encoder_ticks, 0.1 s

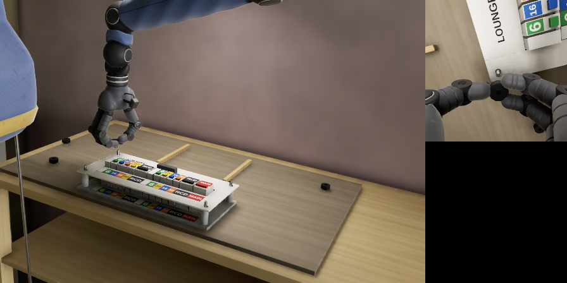R joints 87 27 -109 113 -72 -11 18, 625 -56 92, 1 0 -100, -92 40 0, 12, tips 0 -18 157, 15 16 159, -15 18 159. Torso joints 870. Base. Camera -533 -772 598, 89 32 -33, 37 -93 8
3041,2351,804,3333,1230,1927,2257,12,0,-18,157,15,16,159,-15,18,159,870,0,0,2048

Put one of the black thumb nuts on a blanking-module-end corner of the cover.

3038,2350,803,3329,1229,1927,2263,0,0,-9,153,15,9,155,-15,8,155,870,0,0,2048
